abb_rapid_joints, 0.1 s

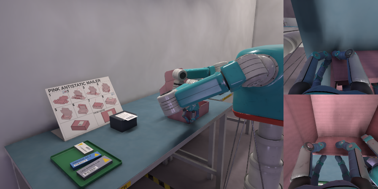R joints 78 -2 -61 53 67 -82 -71, 482 120 871, 5 18 -98, -73 68 8, 37, tips 0 -25 123, 25 0 123, 0 25 123, -25 0 123. L joints 56 37 -66 115 -120 92 130, 371 114 822, 7 -3 -100, 68 73 2, 6, tips 0 14 120, 5 0 117, 0 -5 116, -14 0 118. Torso joints 437. Base. Camera -168 1027 1282, 69 -67 -27, -71 -71 -5
T_ROB_R: MoveAbsJ [78.2,-1.9,-60.7,53.3,67.2,-81.6,-70.7], vmax, fine, tool0;
T_ROB_R: g_MoveTo 36.8;
T_ROB_R: Set_thumb [0.0,-25.0,123.4];
T_ROB_R: Set_index [25.1,0.0,123.3];
T_ROB_R: Set_middle [0.0,25.3,123.0];
T_ROB_R: Set_ring [-25.3,0.0,123.2];
T_ROB_L: MoveAbsJ [55.9,37.1,-66.4,114.9,-119.7,91.6,130.4], vmax, fine, tool0;
T_ROB_L: g_MoveTo 5.8;
T_ROB_L: Set_thumb [0.0,14.1,120.1];
T_ROB_L: Set_index [4.8,0.0,116.7];
T_ROB_L: Set_middle [0.0,-5.1,116.2];
T_ROB_L: Set_ring [-13.7,0.0,117.9];
Set_torso [437.1];
Set_base [0.0,0.0,0.0];

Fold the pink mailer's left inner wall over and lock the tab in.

T_ROB_R: MoveAbsJ [76.6,-3.7,-62.0,50.2,65.7,-79.3,-72.1], vmax, fine, tool0;
T_ROB_R: g_MoveTo 37.4;
T_ROB_R: Set_index [25.3,0.0,123.3];
T_ROB_R: Set_middle [0.0,25.2,123.3];
T_ROB_R: Set_ring [-25.4,0.0,123.2];
T_ROB_L: MoveAbsJ [56.0,37.1,-66.5,115.0,-119.8,91.8,130.3], vmax, fine, tool0;
T_ROB_L: g_MoveTo 0.0;
T_ROB_L: Set_thumb [2.0,-11.5,99.9];
T_ROB_L: Set_index [-15.7,0.0,100.0];
T_ROB_L: Set_middle [0.0,16.7,99.6];
T_ROB_L: Set_ring [-4.8,13.0,113.9];
